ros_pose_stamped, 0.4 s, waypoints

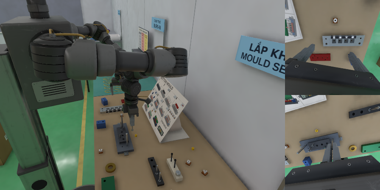R 358 -79 172, 0 0 -100, -20 -98 0, 5. L 439 332 142, 1 0 -100, -90 43 -1, 110. Base. Camera 80 -771 728, 39 80 -46, 90 -44 0
right_pose: {position: {x: 0.3584, y: -0.0788, z: 0.1721}, orientation: {x: 0.995, y: -0.101, z: -0.002, w: 0.002}}
right_gripper: {position: 0.0047}
left_pose: {position: {x: 0.4394, y: 0.3323, z: 0.1418}, orientation: {x: -0.533, y: 0.846, z: -0.002, w: 0.002}}
left_gripper: {position: 0.1100}
base: {forward: 0.0000, left: 0.0000, turn_left: 0.000}

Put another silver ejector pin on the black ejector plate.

right_pose: {position: {x: 0.3354, y: 0.0304, z: 0.1624}, orientation: {x: 0.995, y: -0.101, z: -0.001, w: 0.000}}
right_gripper: {position: 0.0000}
left_pose: {position: {x: 0.4393, y: 0.3325, z: 0.1419}, orientation: {x: -0.533, y: 0.846, z: -0.002, w: 0.002}}
